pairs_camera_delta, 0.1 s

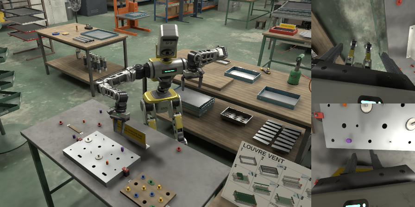R -221 161 1544, -12 95 28, -90 -22 38, 37. L 231 -104 1664, 0 87 50, -94 17 -29, 110. Base. Camera 1051, 0 -87 -50

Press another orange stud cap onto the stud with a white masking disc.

R: position x=-11 y=-23 z=+27 rotation rx=+0.1 ry=+8.3 rz=+4.6 | L: position x=+0 y=+0 z=+0 | base forward=+0 left=+0 turn_left=+0.0
